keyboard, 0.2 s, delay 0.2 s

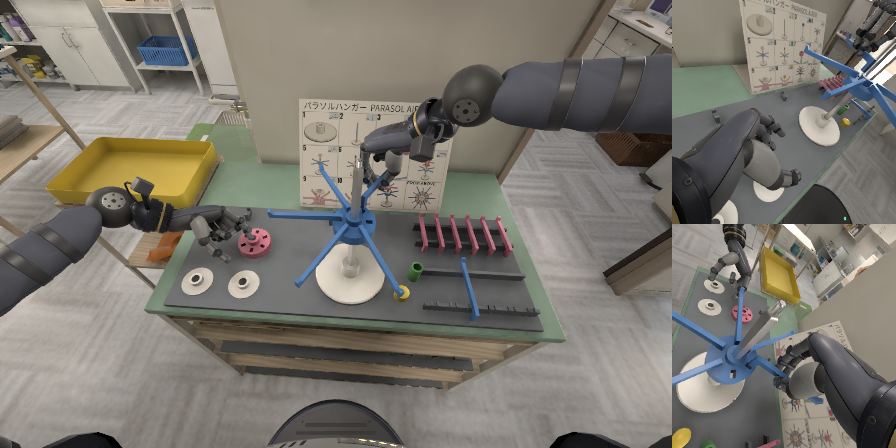R 80 367 403, 0 100 3, -83 -2 56, 3, tips 15 37 125, 24 56 125, 6 55 125, -10 42 56, -22 42 51. L -208 485 335, 67 60 -44, -43 -18 -89, 38, tips 15 -10 124, 15 -83 126, 6 -44 74, -10 -40 66, -21 -39 60. Base. Head 0 51. Camera 628, 0 78 63, 100 0 0

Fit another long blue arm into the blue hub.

R> x3
